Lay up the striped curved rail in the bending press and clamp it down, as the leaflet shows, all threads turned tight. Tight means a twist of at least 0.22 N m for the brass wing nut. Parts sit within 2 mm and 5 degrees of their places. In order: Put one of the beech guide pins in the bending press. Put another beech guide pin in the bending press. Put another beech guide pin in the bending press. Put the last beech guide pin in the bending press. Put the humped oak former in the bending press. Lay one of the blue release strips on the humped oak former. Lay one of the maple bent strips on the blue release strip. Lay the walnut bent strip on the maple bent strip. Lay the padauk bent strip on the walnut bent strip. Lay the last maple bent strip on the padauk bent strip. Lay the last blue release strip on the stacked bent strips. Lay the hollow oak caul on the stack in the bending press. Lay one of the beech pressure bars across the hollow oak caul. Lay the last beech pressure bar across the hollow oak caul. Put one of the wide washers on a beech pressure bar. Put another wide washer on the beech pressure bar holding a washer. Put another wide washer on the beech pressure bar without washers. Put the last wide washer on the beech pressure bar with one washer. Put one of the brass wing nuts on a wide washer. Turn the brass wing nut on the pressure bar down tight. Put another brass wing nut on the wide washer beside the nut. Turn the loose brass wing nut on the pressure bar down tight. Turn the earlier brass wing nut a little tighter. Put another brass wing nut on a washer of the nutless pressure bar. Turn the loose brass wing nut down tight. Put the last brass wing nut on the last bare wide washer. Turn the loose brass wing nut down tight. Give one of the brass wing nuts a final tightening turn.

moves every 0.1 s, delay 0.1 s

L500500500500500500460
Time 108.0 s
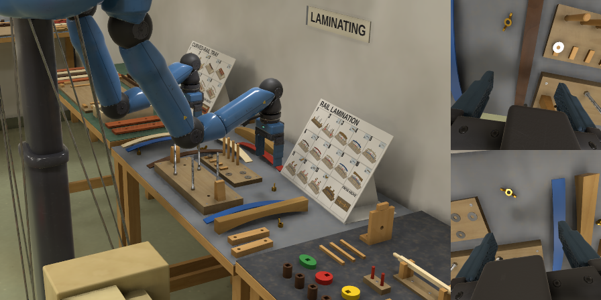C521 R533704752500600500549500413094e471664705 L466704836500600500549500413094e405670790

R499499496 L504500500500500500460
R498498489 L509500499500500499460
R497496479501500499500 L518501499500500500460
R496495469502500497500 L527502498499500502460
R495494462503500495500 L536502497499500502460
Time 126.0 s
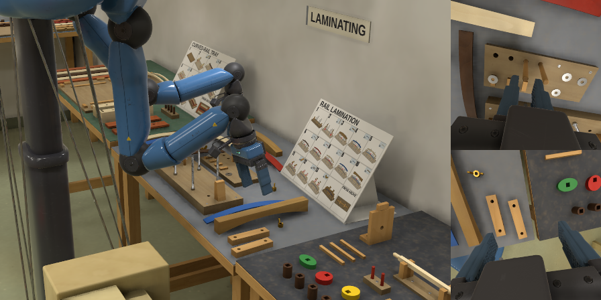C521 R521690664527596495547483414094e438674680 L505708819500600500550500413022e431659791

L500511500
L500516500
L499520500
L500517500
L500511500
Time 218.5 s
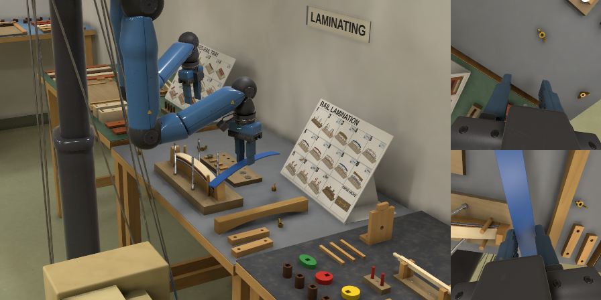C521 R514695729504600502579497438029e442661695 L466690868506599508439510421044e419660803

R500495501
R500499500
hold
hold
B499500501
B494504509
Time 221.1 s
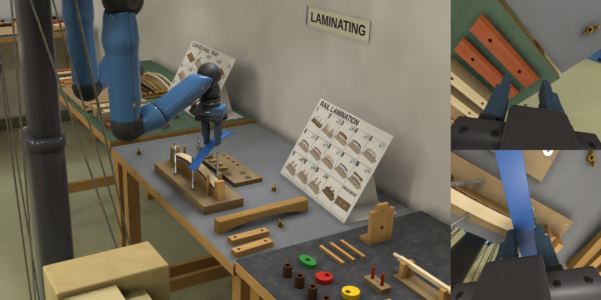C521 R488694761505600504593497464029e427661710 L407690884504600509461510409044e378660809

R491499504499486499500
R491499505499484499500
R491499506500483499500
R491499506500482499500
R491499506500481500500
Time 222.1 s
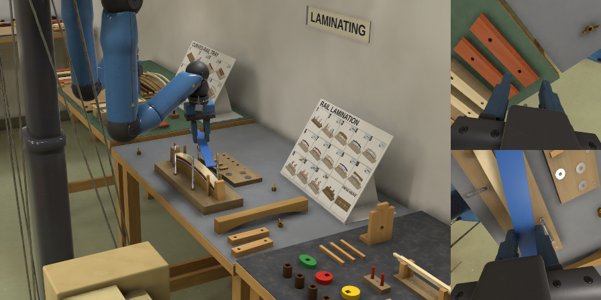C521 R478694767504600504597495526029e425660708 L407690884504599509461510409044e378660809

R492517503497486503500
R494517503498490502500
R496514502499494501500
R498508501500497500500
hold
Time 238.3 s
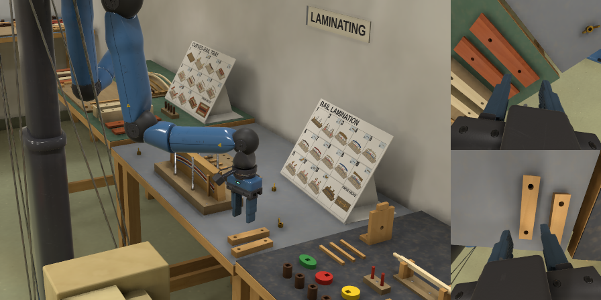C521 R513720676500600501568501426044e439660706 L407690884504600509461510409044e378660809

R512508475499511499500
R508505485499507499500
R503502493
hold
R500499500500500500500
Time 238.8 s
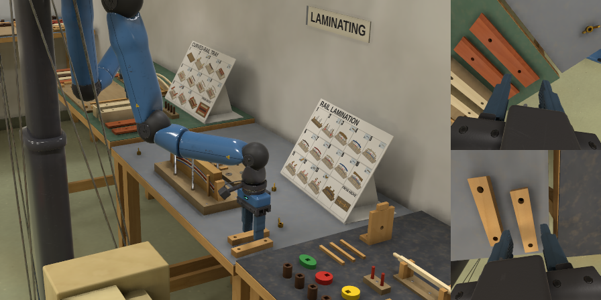C521 R518724664500600500554500416044e447658701 L407690884504599509461510409044e378660809

hold
hold
R500506500
R500513500
R499519500
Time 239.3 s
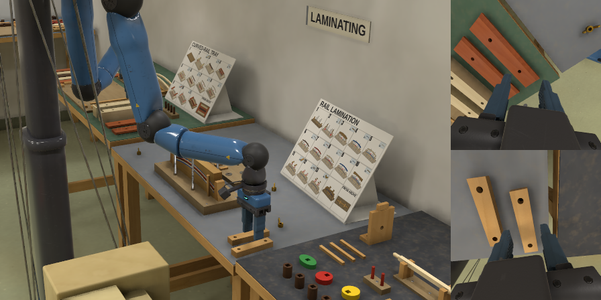C521 R518725664500600500554500416044e448658700 L407690884504599509461510409044e378660809

R499523500
R500520500
R500513500
hold
R500501500
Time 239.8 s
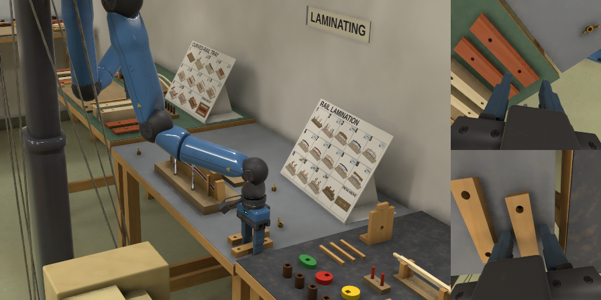C521 R518735664500600500554500416044e449657700 L407690884504599509461510409044e378660809

R500500500500500500460
R500500500500500500460
R500499500500500500460
hold
R500500500500500500460
hold
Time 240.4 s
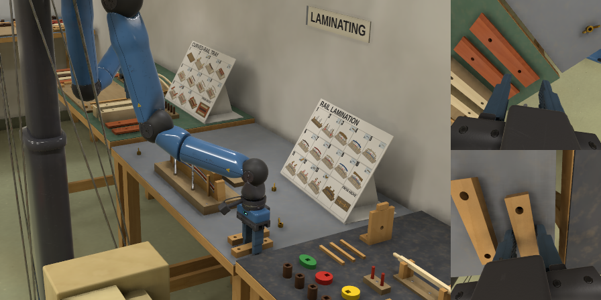C521 R518735664500600500554500416027e449657700 L407690884504599509461510409044e378660809

hold
hold
R499493501
R498484503
R496478511
R492476520
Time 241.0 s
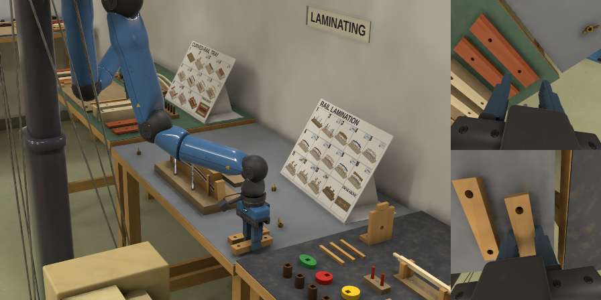C521 R518732664500600500554500416027e448658700 L407690884504599509461510409044e378660809

R487476531
R483478540500501500500
R482481544
R482482545501501501500
R481482545501501501500
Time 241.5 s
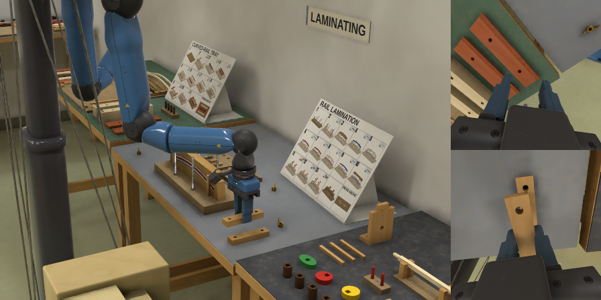C521 R511719682501600499553499415027e435660709 L407690884504599509461510409044e378660809

R481482545501501500500
R482482544501501500500
R482481545501501500500
R482481545501501500500
R481482545501501501500
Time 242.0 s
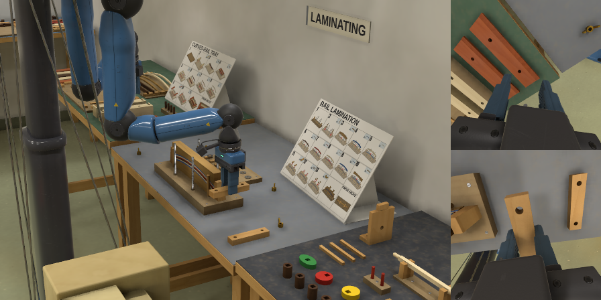C521 R500708710501600499551499414027e419660711 L407690884504599509461510409044e378660809

R481482545501501501500
R482482545501501500500
R482483545501501500500
R482484544
R485486540502501499500
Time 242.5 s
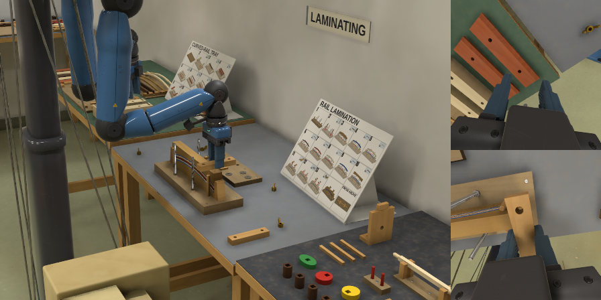C521 R491699732501600499550499413027e417660707 L407690884504599509461510409044e378660809

R488488534503501497500
R490492528503501497500
R491496522
R493501516501501501500
R495505512500500502500
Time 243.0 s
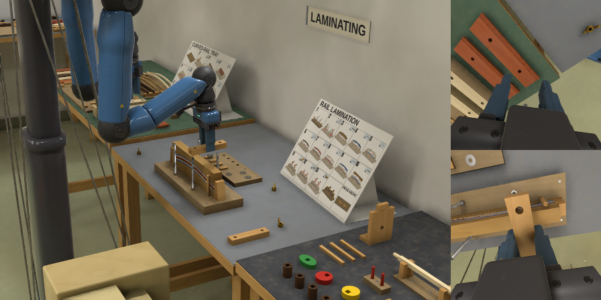C521 R484693750505600502548500412027e419660705 L407690884504599509461510409044e378660809

R497509508498500503500
R498510504498500503500
R499507502499500502500
hold
hold
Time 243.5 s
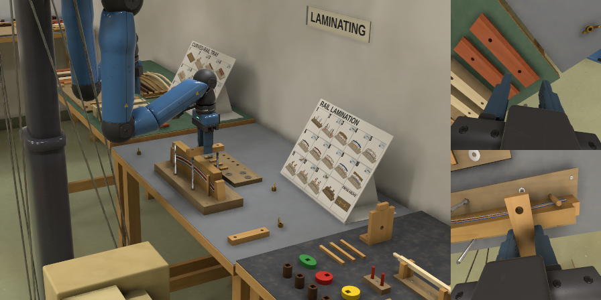C521 R482698754500600500548500412027e422660706 L407690884504600509461510409044e378660809

hold
R499504499
R499508499
R500512500
R500515500
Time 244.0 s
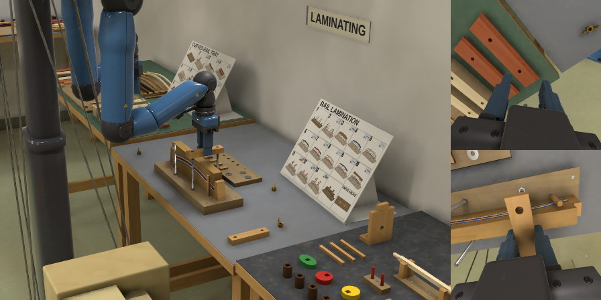C521 R482699753500600500548500412027e421660706 L407690884504599509461510409044e378660809

R500515500
R500512500
R500507500
hold
hold
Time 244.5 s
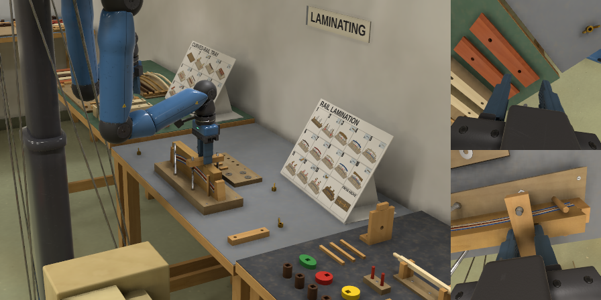C521 R482707754500600500548500412027e420660705 L407690884504599509461510409044e378660809

R500499500500500500517
hold
R500500500
hold
hold
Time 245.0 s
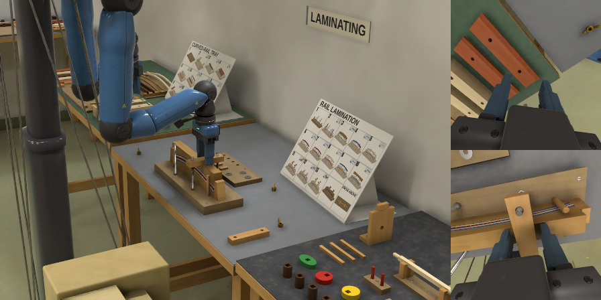C521 R482707754500600500548500412044e420660705 L407690884504599509461510409044e378660809

hold
R500491500
R500483499
R503481494
R506482488
R510488478
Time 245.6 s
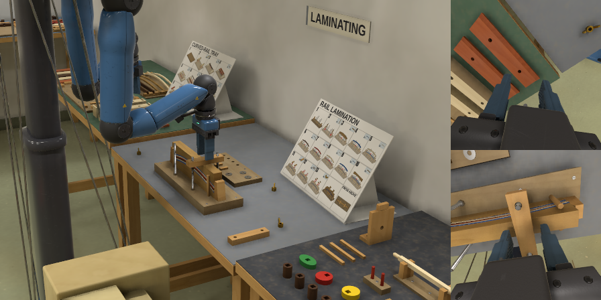C521 R483701752500600500548500412044e420660705 L407690884504599509461510409044e378660809

R515496467
R519504459
R522509454
R522513452
R522516452
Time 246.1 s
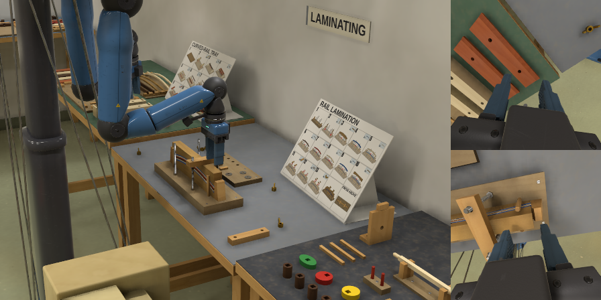C521 R491699734500600501548501412044e418660708 L407690884504599509461510409044e378660809

R522519454
R522521455
R522522454
R522522454
R521522454
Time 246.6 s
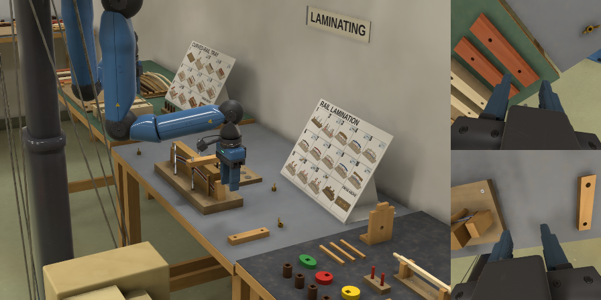C521 R503710708500600501548501412044e424660711 L407690884504599509461510409044e378660809

R521522455
R520520459
R517518464
R512513473
R508508483
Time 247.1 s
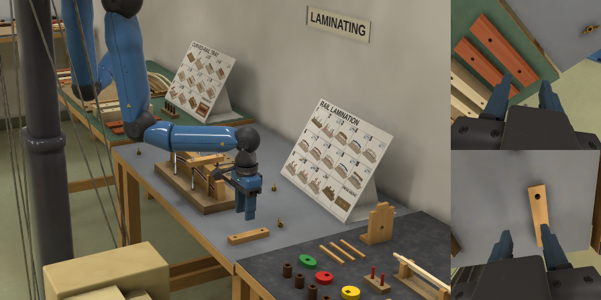C521 R514722684500600501548501412044e438660708 L407690884504599509461510409044e378660809

R504504492
hold
hold
R500506501
R500513501
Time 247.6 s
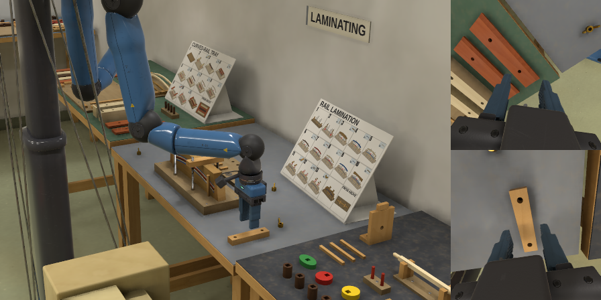C521 R516724680500600500548500412044e441659706 L407690884504599509461510409044e378660809

R500519500
R499523500
R499520500
R500513500
R500506500
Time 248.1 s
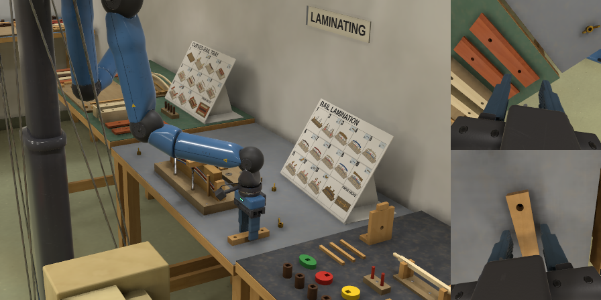C521 R516735680500600500548500412044e442659706 L407690884504599509461510409044e378660809

hold
hold
R500499500500499500460
R500499500500499500460
R500500500500500500460
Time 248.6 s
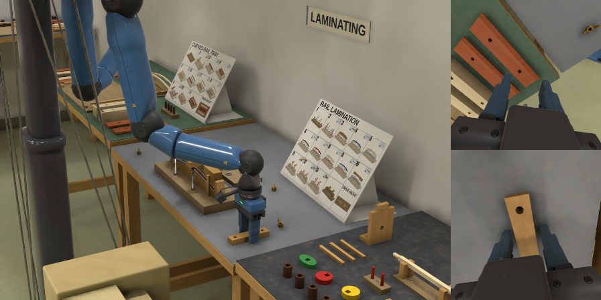C521 R516735680500600500549500413043e442659706 L407690884504599509461510409044e378660809

R499500500500500500463
hold
R500500500
hold
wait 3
R500493501
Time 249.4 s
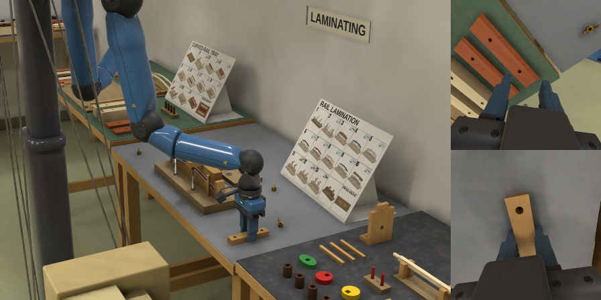C521 R516735680500600500549500413027e442659706 L407690884504599509461510409044e378660809

R498485504
R494479511
R489477520
R485476531
R482475538
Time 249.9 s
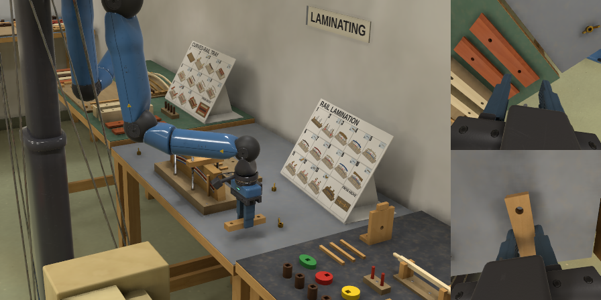C521 R513726687500600500549500413027e437660708 L407690884504599509461510409044e378660809

R480475541
R479475541
R479475541
R480475541
R480476541
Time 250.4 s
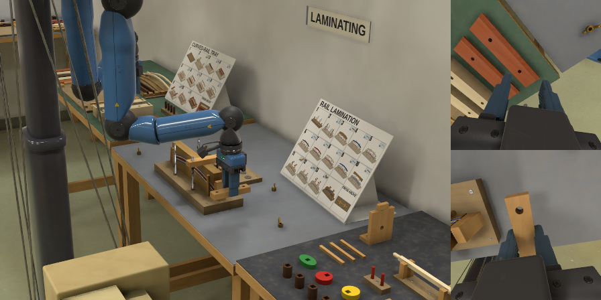C521 R501710712501600499549499413027e421660711 L407690884504599509461510409044e378660809

R480476541
R479477542
R479479543
R479481543501501500500
R481483541
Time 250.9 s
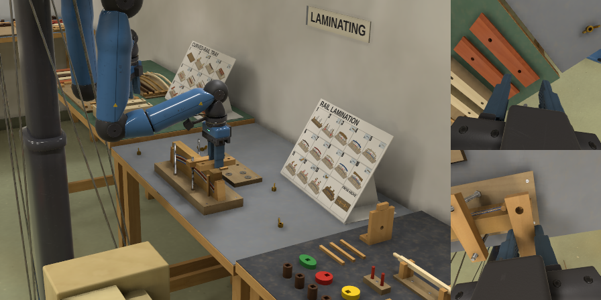C521 R490699733501600499548499413027e417660708 L407690884504599509461510409044e378660809

R484487535503500498500
R487491529504500497500
R486494529503500498500
R485496534502500499500
R482498540502500500500
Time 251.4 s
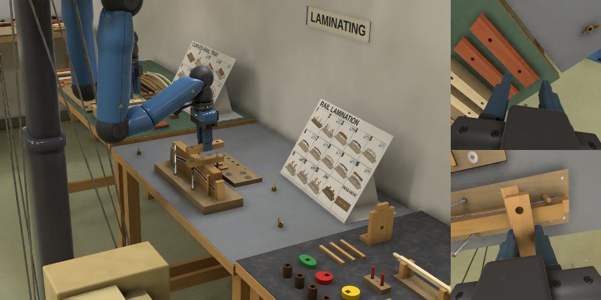C521 R481693751505600503548500412027e418660704 L407690884504599509461510409044e378660809

R479499545502500501500
R477500547502500501500
R478500546502500501500
R481500540
R485501531500500502500
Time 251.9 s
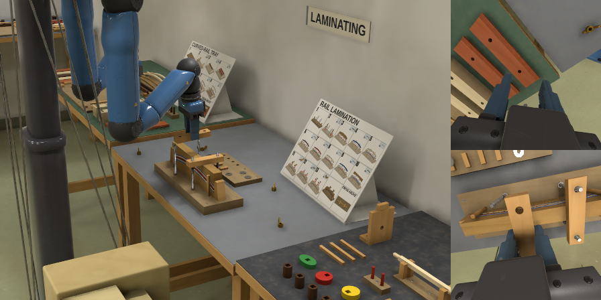C521 R470693776504600505548502412027e426660708 L407690884504599509461510409044e378660809

R490504520499500502500
R494507512498500502500
R496509507497500502500
R497510503497500502500
R498507501
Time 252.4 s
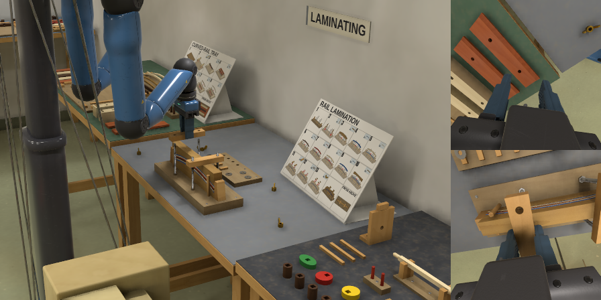C521 R466696784501600501548500412027e430660715 L407690884504599509461510409044e378660809

hold
hold
hold
R501504500
R501508500
R500512500
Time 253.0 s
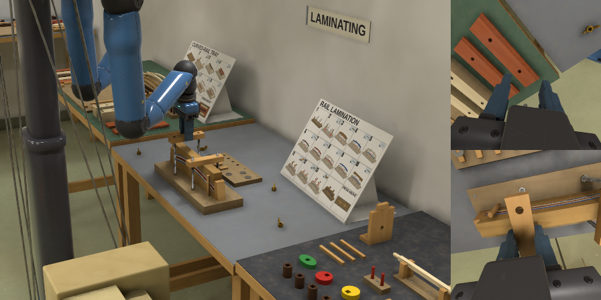C521 R465699784500600501548500412027e430660715 L407690884504599509461510409044e378660809

R500515500
R500515500
R500512500500500500500
R500507500
R500502500
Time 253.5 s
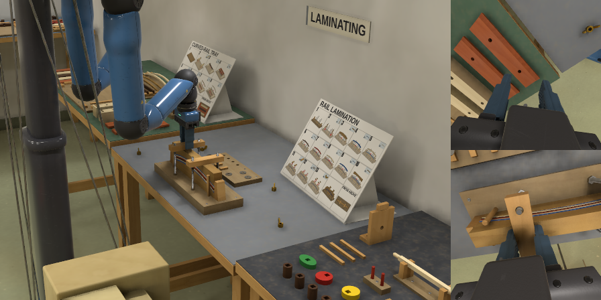C521 R466706784500600500548500412027e429660714 L407690884504599509461510409044e378660809

hold
hold
R500500500500500500517
hold
hold
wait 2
